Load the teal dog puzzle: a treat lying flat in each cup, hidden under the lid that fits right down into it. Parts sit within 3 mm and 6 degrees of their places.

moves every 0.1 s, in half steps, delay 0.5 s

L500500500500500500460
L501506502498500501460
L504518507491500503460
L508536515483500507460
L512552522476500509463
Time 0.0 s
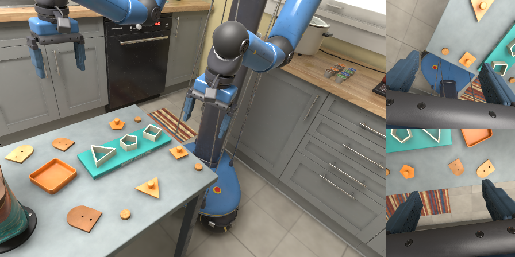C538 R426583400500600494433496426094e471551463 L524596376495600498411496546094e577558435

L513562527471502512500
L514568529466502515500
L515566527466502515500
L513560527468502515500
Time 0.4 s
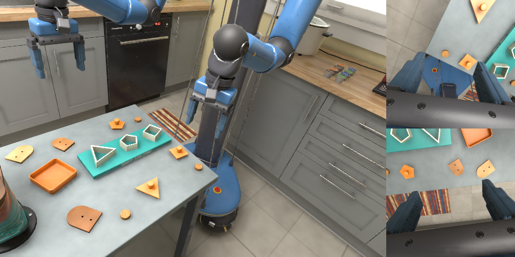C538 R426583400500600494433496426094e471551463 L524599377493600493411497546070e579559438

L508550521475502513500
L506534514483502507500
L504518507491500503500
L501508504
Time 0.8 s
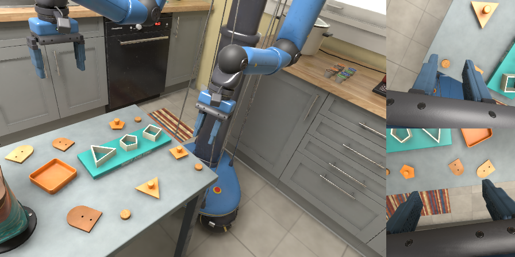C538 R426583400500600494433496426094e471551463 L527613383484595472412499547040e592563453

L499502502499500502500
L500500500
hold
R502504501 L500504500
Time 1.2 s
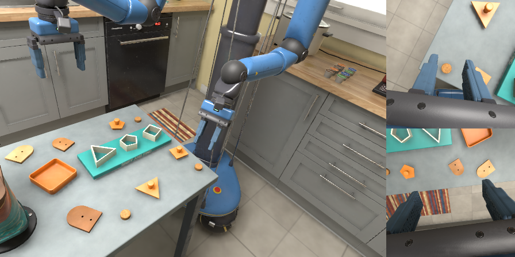C538 R426583400500600494433496426094e471551463 L529622387476587457413500549040e603563463

R500516500e500518500 L500516500e500518500
R500532500e500536500 L500532500e500536500
R500546500e500544500 L500546500e500544500
R500552500e501544502 L500552500e498542499
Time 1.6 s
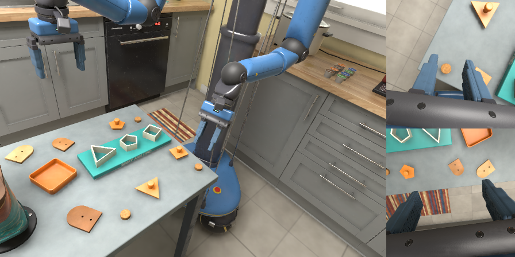C538 R426583400500600494433496426094e471551463 L529623387475587456413500549040e604563464

R500548500e501542502 L500548500e498540499
R500540500e500540500 L500540500e500540500
R500536500e500540500 L500538500e500540500
R499534502e500540500 L502536501e500540500
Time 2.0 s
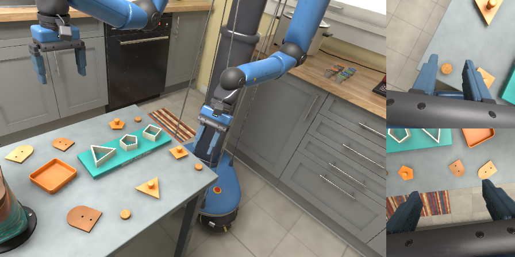C538 R426588400500600494433496426094e471555464 L529628387475587456413500549040e604567464

R500524500e499538498 L500526500e502540501
R500510500 L500510500
hold
hold
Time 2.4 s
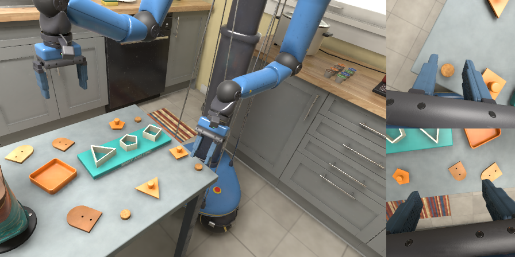C538 R426599400500600494433496426094e471564464 L529639387476587456413500549040e604576464

hold
hold
L500508500500500500497
L500514500500500500496
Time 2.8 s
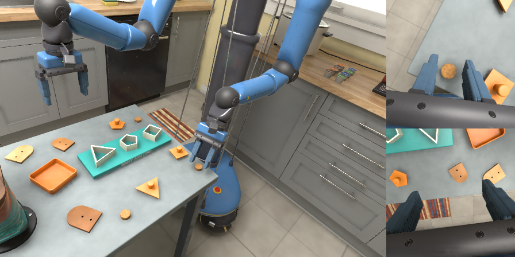C538 R426603400500600494433496426094e471571463 L529643387475587456413500549040e604584464

L500516500
L500514500500500500497
L500508500
hold
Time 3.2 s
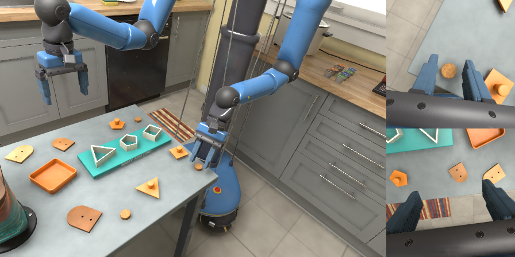C538 R426603400500600494433496426094e471571463 L529643387475587456413500549040e604583464

L500500500
L500500500500500500497
hold
L500500500500500500497
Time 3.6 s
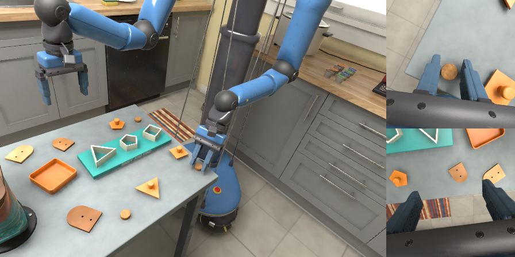C538 R426603400500600494433496426094e471571463 L529646387476587456413500548033e603583464

hold
L500500500500500500497
hold
L500496500
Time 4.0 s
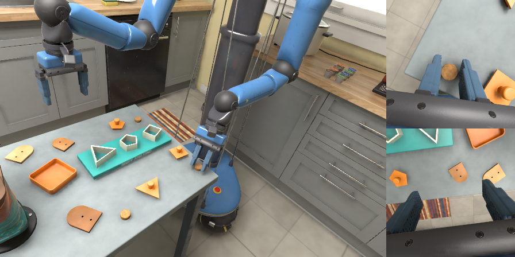C538 R426603400500600494433496426094e471571463 L529647387476587456413500548030e603583464

L500484500
L499468502
L493448502500502500500
L484432504500504500500
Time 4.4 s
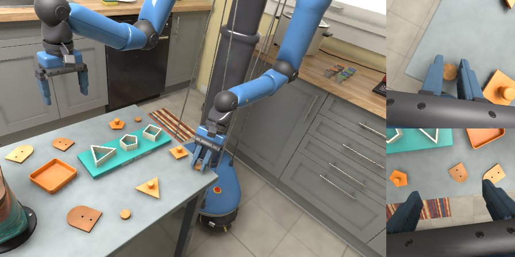C538 R426603400500600494433496426094e471571463 L529647387476587456413500548025e603583463

L464434508500506500500
L442446512500510500500
L422466516500512500500
L408486520500514500500
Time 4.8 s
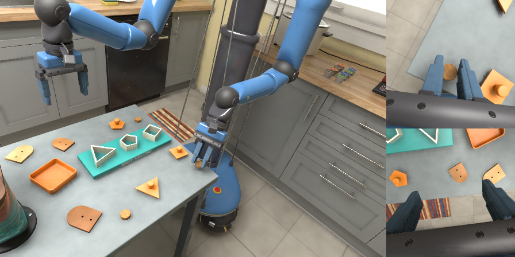C538 R426603400500600494433496426094e471571463 L528642387476587456413500549025e604583464

L403498523500514500500
L403502523500514500500
L403504523502514501500
L404506521502512501500
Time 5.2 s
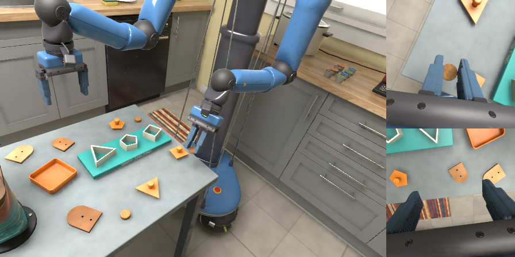C538 R426603400500600494433496426094e471571463 L519628389473586458416500554025e601584461

L413506519500510500500
L425504519500508500500
L446502513
L464500508501502502500
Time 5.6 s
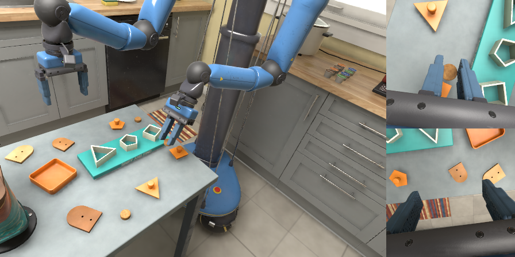C538 R426603400500600494433496426094e471571463 L497628394469586461422500562025e589583454

L484500505
L495498503500502500500
hold
hold
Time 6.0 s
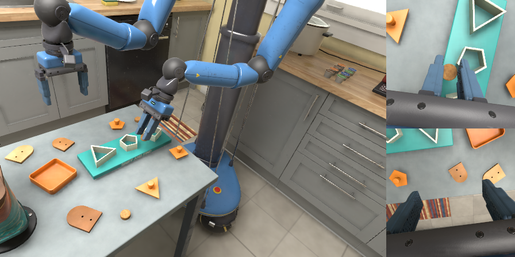C538 R426603400500600494433496426094e471571463 L479630398467587463426501567025e574580449

L487504502
L471510506
L464518508
L467526507
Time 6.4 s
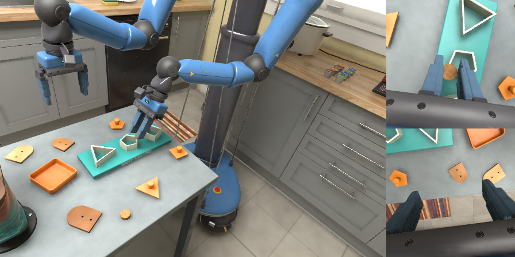C538 R426603400500600494433496426094e471571463 L476629399466587464427500568025e570579448

L480526504
L493522502499500502515
L499512502
L502504501
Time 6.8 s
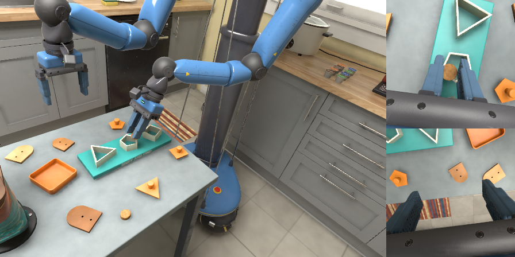C538 R426603400500600494433496426094e471571463 L471631399466587464427500568025e568578448

hold
hold
hold
hold
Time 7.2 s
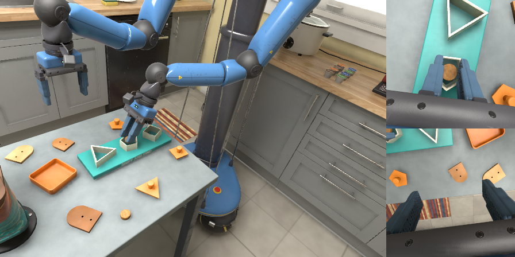C538 R426603400500600494433496426094e471571463 L468637400466587463427500568025e563576447

hold
R502500499500500500460 L502496501
R512504489496504499460 L502484501
R522510477492510498460 L504468499
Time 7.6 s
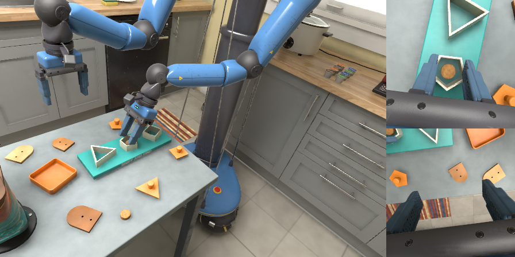C538 R426603400500600494433496426094e471571463 L468637400466586463427500568040e563576447

R534518462489514497460 L520456498501498498500
R545524447485520495465 L539452495501496498540
R552526439481524494500 L566462491500492500540
R555526435480526492500 L588474487502490501540
